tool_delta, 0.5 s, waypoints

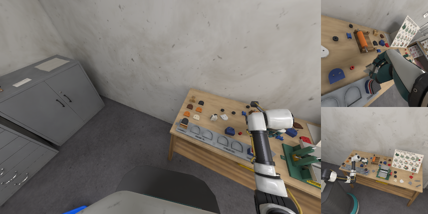R 550 544 287, 0 100 0, 94 0 33, 17, tips 16 31 124, 21 64 125, 4 63 125, -12 58 122, -28 59 109. Base. Camera 687, 0 76 65, 100 1 0

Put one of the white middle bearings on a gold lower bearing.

R366613454499500567485t502519493i500487496m500492497r500500500l500500500 B500500500
